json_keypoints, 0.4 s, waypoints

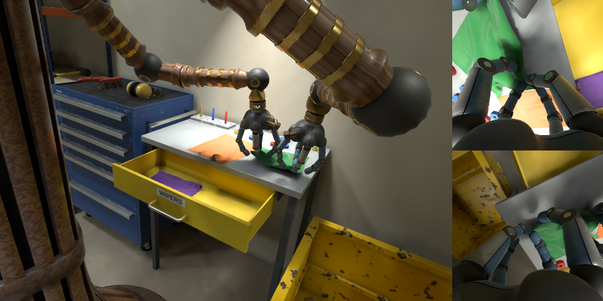R 667 -239 915, 0 13 -99, 81 58 7, 0, tips 0 -2 177, 43 0 179, 0 18 176, -42 0 179. L 658 -74 911, 12 -8 -99, -86 -51 -7, 0, tips 0 4 174, 42 0 179, 0 -15 173, -43 0 179. Base. Camera -140 -637 1342, 67 62 -41, 70 -71 8
{"right": {"points": [668.0, -254.7, 1033.7, 659.3, -244.8, 914.0, 675.5, -233.2, 915.4], "thumb": [0.0, -1.9, 177.5], "index": [42.5, 0.2, 179.3], "middle": [-0.1, 17.6, 175.5], "ring": [-42.2, -0.1, 178.6]}, "left": {"points": [642.9, -64.5, 1029.7, 649.2, -78.9, 910.3, 666.3, -68.7, 911.7], "thumb": [0.0, 4.1, 173.9], "index": [42.4, -0.1, 178.7], "middle": [0.1, -14.7, 173.2], "ring": [-42.5, -0.3, 179.4]}, "base": [0.0, 0.0, 0.000]}

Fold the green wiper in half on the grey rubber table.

{"right": {"points": [643.1, -260.5, 1015.3, 629.0, -252.3, 896.0, 645.3, -240.7, 896.6], "thumb": [0.0, 6.6, 172.1], "index": [42.6, 0.3, 179.3], "middle": [-0.2, 8.2, 170.4], "ring": [-43.0, -0.1, 179.4]}, "left": {"points": [618.8, -70.4, 1015.0, 619.7, -85.4, 895.5, 636.9, -75.3, 896.0], "thumb": [0.0, -10.4, 162.6], "index": [43.3, -0.1, 179.4], "middle": [0.2, 6.4, 158.3], "ring": [-42.7, -0.3, 179.3]}, "base": [-0.1, 0.0, 0.000]}
